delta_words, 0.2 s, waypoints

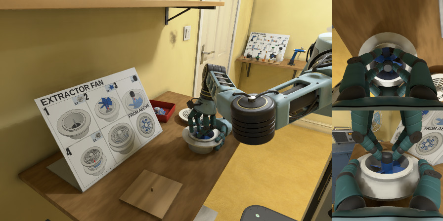R 163 477 734, -81 11 -58, -59 -1 81, 112, tips 20 -68 130, 19 71 129, -19 70 130, -19 -70 129. L 136 442 713, -15 98 -11, -57 0 82, 23, tips 19 20 131, 19 -20 131, -19 -16 130, -19 17 130. Base. Camera 520, 1 45 89, 100 -2 0

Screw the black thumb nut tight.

R down 5 tipright 1t498500500i500499500m500501500r500500500 L left 1 up 1 away 19 cw 59i500500500m500518492r500482493 B500500500
